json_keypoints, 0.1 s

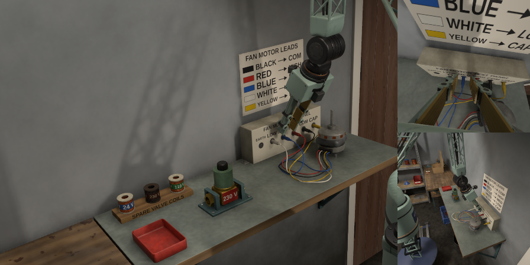R 698 -189 115, 49 0 -87, 0 -100 0, 40. Base. Camera -372 822 697, 80 -48 -37, -54 -83 -10
{"arm": {"points": [639.1, -188.2, 219.0, 698.4, -158.9, 114.5, 698.3, -218.7, 114.8]}, "base": [0.0, 0.0, 0.000]}

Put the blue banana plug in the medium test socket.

{"arm": {"points": [625.6, -189.2, 271.7, 687.1, -158.9, 168.8, 687.2, -218.7, 168.6]}}
